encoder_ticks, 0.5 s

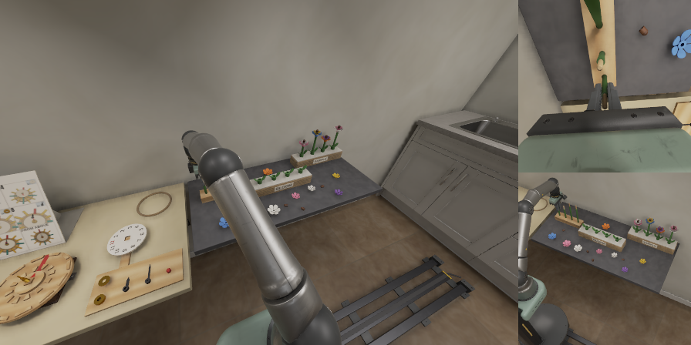R joints -19 48 -10 63 8 70 99, 677 152 110, 0 0 -100, -100 0 0, 11. Torso joints 443. Base. Camera 13 120 665, 73 -27 -63, -35 -94 0
1836,2590,1934,2766,2137,2846,3176,11,443,0,0,2048

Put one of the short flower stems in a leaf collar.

1837,2555,1930,2752,2133,2894,3175,0,443,0,0,2048
